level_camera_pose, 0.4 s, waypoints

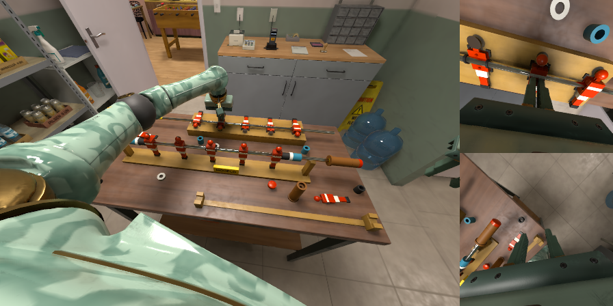R 505 312 188, 13 98 14, 75 0 -66, 35. L -41 449 590, 4 98 20, -99 1 12, 5. Base. Head 25 50. Camera 525, 0 77 64, 100 0 0
R626578297513598514575500434035 L490612397504598520401501512005 B500500500 E500500

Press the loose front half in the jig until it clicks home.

R626578298512598514575500434035 L490616398503598519401501512007 E499500
